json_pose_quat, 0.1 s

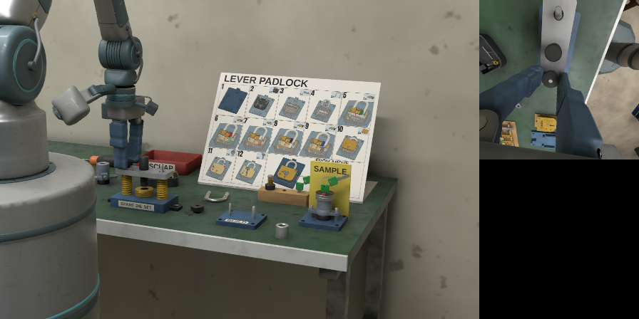R 476 131 99, 0 1 -100, -100 -5 0, 29. Base. Camera -743 -943 518, 82 51 -25, 53 -85 1
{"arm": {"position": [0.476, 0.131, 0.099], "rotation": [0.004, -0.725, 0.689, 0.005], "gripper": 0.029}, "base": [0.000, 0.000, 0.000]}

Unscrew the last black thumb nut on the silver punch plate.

{"arm": {"position": [0.479, 0.123, 0.100], "rotation": [0.001, -0.884, 0.467, -0.002], "gripper": 0.023}}
